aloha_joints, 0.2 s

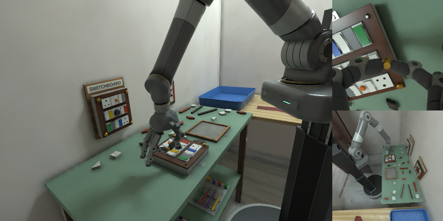R joints -14 43 -17 111 11 36 -53, 552 -5 909, -4 -2 -100, 89 45 -4, 10, tips 0 -19 158, 30 97 176, 0 15 160, -30 98 175. Torso joints 870. Base. Camera 532 602 1291, 2 -94 -33, -100 0 -8
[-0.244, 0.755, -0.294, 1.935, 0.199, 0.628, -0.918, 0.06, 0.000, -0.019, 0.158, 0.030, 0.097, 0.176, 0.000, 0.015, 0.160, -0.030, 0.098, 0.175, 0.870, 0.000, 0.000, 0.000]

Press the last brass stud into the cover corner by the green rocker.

[-0.330, 0.721, -0.312, 2.049, 0.262, 0.568, -0.836, 0.00, 0.000, -0.013, 0.155, 0.030, 0.097, 0.176, 0.000, 0.005, 0.155, -0.030, 0.098, 0.175, 0.870, 0.000, 0.000, 0.000]
